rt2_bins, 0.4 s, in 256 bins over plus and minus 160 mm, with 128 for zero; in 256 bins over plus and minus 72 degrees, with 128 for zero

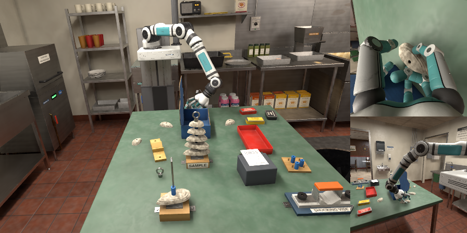R 519 265 22, 2 -64 -77, 57 64 -52, 51, tips 0 -49 147, 27 -11 148, -13 -17 93, -18 23 148, -47 -15 147. Base. Camera 1942 189 633, -91 -2 -41, 0 100 -5

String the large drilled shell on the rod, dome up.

0 105 127 165 132 124 99 198 128 128 128 128 128 128 128 128 128 128 128 128 128 128 128 128 128 128
